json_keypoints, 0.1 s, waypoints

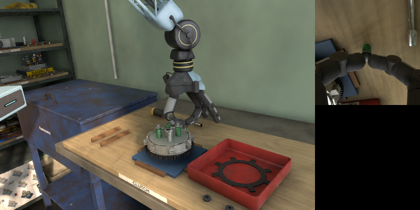R 751 125 55, 0 -1 -100, 84 54 0, 3, tips 0 -15 158, 30 107 171, 0 11 160, -30 107 171. Camera 723 -590 371, -7 94 -32, 100 5 -7
{"arm": {"points": [750.8, 125.9, 175.1, 741.4, 119.0, 55.1, 760.5, 131.4, 55.1], "thumb": [0.0, -15.4, 157.9], "index": [30.3, 106.9, 170.7], "middle": [0.0, 10.6, 159.8], "ring": [-30.3, 107.0, 170.6]}}

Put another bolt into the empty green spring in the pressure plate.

{"arm": {"points": [750.7, 126.0, 189.9, 742.4, 119.7, 69.9, 759.7, 130.9, 69.9], "thumb": [0.0, -13.1, 156.5], "index": [30.3, 105.9, 170.7], "middle": [0.0, 5.7, 157.2], "ring": [-30.3, 105.6, 171.7]}}
